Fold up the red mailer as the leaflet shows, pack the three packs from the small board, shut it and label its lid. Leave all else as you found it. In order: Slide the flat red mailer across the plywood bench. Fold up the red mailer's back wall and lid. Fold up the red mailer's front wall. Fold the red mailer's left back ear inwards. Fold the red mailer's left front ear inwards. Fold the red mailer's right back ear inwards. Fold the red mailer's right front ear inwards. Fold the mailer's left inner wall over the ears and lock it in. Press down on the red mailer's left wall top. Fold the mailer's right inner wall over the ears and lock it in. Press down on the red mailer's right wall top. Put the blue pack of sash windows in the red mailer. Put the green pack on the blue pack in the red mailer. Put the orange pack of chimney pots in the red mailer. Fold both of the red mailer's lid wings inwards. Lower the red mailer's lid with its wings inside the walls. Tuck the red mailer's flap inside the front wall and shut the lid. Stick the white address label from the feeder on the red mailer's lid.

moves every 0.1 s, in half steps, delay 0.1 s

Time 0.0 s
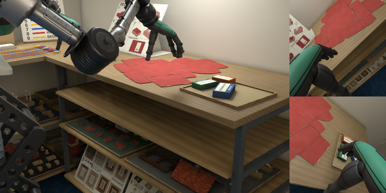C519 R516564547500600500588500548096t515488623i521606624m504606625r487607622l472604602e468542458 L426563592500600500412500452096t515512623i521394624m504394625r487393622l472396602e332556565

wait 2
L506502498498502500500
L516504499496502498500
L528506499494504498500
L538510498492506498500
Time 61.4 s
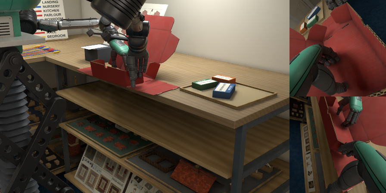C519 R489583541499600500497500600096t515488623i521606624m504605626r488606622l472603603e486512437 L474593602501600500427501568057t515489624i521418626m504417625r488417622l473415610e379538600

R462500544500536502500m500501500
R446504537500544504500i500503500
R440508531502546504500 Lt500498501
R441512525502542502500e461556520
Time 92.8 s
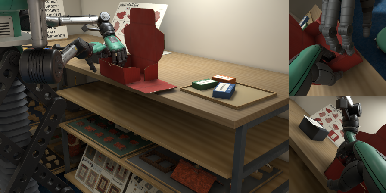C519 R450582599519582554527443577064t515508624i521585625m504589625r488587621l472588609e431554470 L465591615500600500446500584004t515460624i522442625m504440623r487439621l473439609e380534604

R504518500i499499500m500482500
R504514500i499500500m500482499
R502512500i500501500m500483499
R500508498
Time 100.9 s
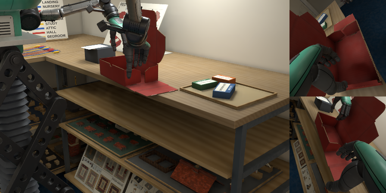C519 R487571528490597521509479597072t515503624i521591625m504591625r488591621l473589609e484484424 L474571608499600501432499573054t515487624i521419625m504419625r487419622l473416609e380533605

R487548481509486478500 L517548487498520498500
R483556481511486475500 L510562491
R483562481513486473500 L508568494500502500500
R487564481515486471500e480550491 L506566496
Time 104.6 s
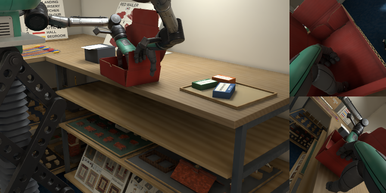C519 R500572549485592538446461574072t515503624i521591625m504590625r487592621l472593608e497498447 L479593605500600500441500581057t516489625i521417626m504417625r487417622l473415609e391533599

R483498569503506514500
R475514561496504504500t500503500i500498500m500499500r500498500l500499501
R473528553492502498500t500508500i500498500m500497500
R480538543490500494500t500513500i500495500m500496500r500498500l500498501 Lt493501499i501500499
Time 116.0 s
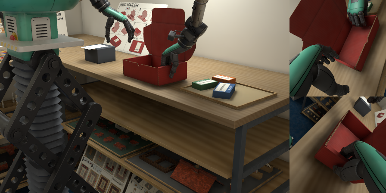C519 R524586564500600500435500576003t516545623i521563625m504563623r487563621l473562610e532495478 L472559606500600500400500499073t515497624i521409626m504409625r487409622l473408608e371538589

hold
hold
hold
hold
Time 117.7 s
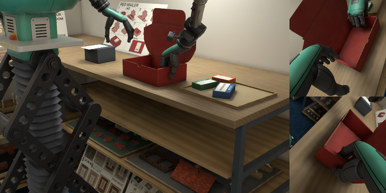C519 R524587564500600500435500576009t516541622i521566625m504565624r487563621l473565610e531495478 L472559606500600500400500499073t515497624i521409626m504409625r487409622l473408608e371538589

Ri500499500r500498500
Rt500501500i500497500m500497499
R502500498i500496500r500499500
Ri500496500m500497499
Rt500502500r500500499
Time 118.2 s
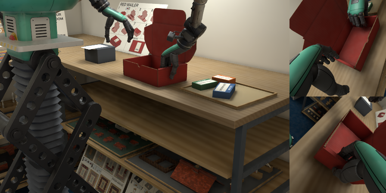C519 R524587564500600500435500576008t515540623i521563625m504562624r487561621l473565610e531495478 L472559606500600500400500499073t515497624i521409626m504409625r487409622l473408608e371538589

hold
Rt500503499i500497499m501497499
hold
Rt500500499i500500499m501501499r500503501l500504500
R500498500t500488501i500505500m500506500r500507501l500507499
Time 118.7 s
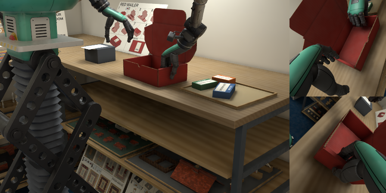C519 R524587564500600500435500576007t515540623i521562625m504561624r487561620l473565610e531495478 L472559606500600500400500499073t515497624i521409626m504409625r487409622l473408608e371538589

Rt500484501i500507500m500508501r500507501
Rt500486501
Rt500494500m500502501
hold
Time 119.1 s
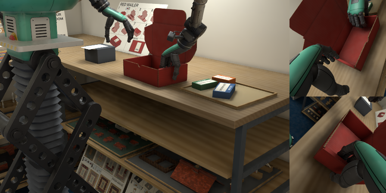C519 R524587564500600500435500576029t515525624i521569625m504569624r487569621l473572609e531495478 L472559606500600500400500499073t515497624i521409626m504409625r487409622l473408608e371538589

R500484500t500497500i500503500m500503500r500503500l500502500
R500458500m500503500
R502438498500502500500t500495500i500504500m500505500r500505500l500504500
R502434496500506500500
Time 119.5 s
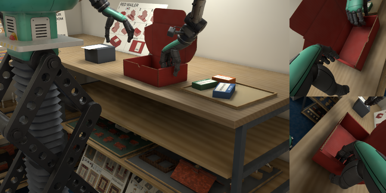C519 R524581564500600500435500576034t515522624i521572625m504571625r487571621l473574609e532493477 L472559606500600500400500499073t515497624i521409626m504409625r487409622l473408608e371538589

R506444492496518498500t500497500i500503500m500503500r500503500l500503500
R513456485492538496500
R513472485492540496500
R506486490496522498500r500501500
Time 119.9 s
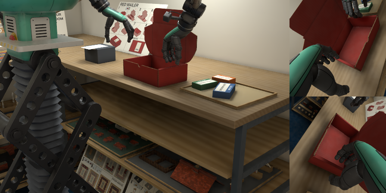C519 R526570562502600497450504587041t515519624i521575625m504575625r487575621l473577609e534482472 L472559606500600500400500499073t515497624i521409626m504409625r487409622l473408608e371538589

hold
hold
hold
R500516500
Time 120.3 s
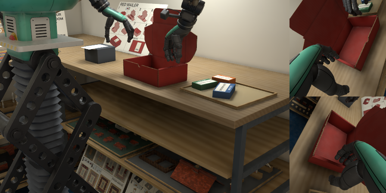C519 R527570561503600495455505589041t515519624i521575625m504575625r487576621l473577609e534478471 L472559606500600500400500499073t515497624i521409626m504409625r487409622l473408608e371538589

R500530498
R500530496
R502520496
R502516494
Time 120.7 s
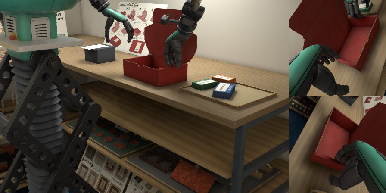C519 R527575561503600495455505589041t515519624i521575625m504575624r487576621l473577609e534481472 L472559606500600500400500499073t515497624i521409626m504409625r487409622l473408608e371538589

R502520492m499501501
R502526490m499501502
R505528488m499503503
R505528488m500504504
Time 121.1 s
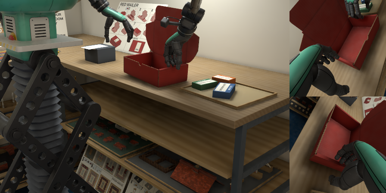C519 R527576561503600497455504589039t515519624i521575625m504570621r487576621l473577609e534482472 L472559606501600500400501499073t515497624i521409626m504409625r487409622l473408608e371538589

Rm500507505
R498520494m500511506
Rm500515507
Rm500517508
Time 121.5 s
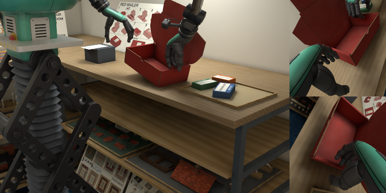C519 R528577560503600497455504589036t515519624i521575625m504564620r487576621l473577609e534483471 L472559605500600500400500499073t515497624i521409626m504409625r487409622l473408608e371538589

Rm500519508
Rm500521508
Rm500523508
Rm499523508
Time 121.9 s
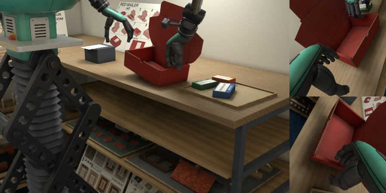C519 R528576560503600497455504589038t515519624i521575625m505568621r487576621l473577609e534483471 L472559605501600500400501499073t515497624i521409626m504409625r487409622l473408608e371538589

Rm499522507
Rm499520507
hold
R500522494m499514506
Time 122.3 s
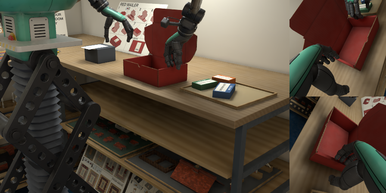C519 R527575561503600499455503589042t515519624i521575625m505577624r487576621l473577609e534483471 L472559605501600500400501499073t515497624i521409626m504409625r487409622l473408608e371538589

R498514496492502502500m498513506
R496508500
R496502502m498511504 Lt500499500m500501500r500501500l500501501
R498492502m499511503 L501500518500498496500t501498500r500503500l500502501
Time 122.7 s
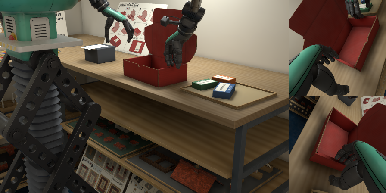C519 R527574560502600497456503590043t515519624i521575625m504578627r487576621l473577609e534482470 L472559605500600500400500499073t515497624i521409626m504409625r487409622l473408608e371538589

R500482500m500506501 L502500538500492492500t501489500i500505500m500503500r500506500l500504501
R504464496m501491497 L503500564501488486500t500497500i500503500m500503500r500502500l500505501
R507458488t500497500i500502500m501491496r500503500l500503500 L504498586501484480500t500496500i500505500m500505500r500505500l500505500
R516458465t500496501i500504501m501495497r500504500l500505500 L524496591503480474500t500496500i500504500m500505500r500505500l499504500
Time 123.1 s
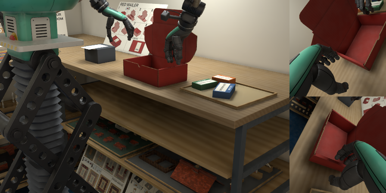C519 R527569560502600495456505590045t515519624i521575625m503582628r487576621l473577609e534479470 L473559616508600500401508493063t515491624i521413626m504412625r487413622l473413609e370538589

R533462436500498500500t500498500i500502500m500498498r500502500l500502500 L550492587507476470500t500496500i500504500m500505500l499504500
R547464408500494500500t500494500i500506500m500504499r500506500l500504500 L576488580510474466500t500496500i500505500m500505500r500505500l500504500
R553464392500492500500t500499500i500501500m500500499r500501500l500501500 L592486575512472465500t500496500i500505500m500505500r500505500l500504500
R554464387500494502500t500494500i500505500m500505500r500505500l500505500 L599484571512472465500i500505500m500505500l500503500
